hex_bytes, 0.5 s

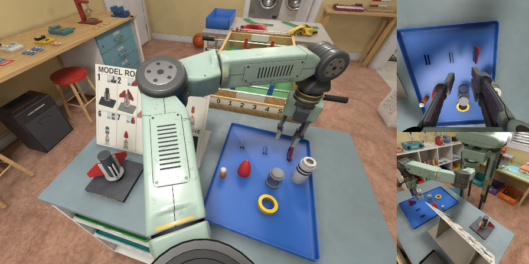R 283 425 402, 0 100 -1, 91 0 -42, 36. Base. Head 3 45. Camera 550, 0 71 71, 100 0 0

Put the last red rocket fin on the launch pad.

9379DE95A81B80A735B31800800800800800
